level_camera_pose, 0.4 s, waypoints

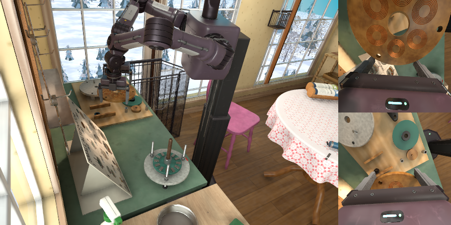R -206 636 1147, 0 100 3, 100 0 4, 110. L -198 635 967, 0 100 -3, 100 1 5, 110. Base. Camera 836, 6 57 82, 99 -11 0
R449659537500600503600500504110 L450659492500600497600501505110 B500500500

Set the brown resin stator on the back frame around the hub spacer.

R461647528500600500599500488109 L456647489500600500599500487110
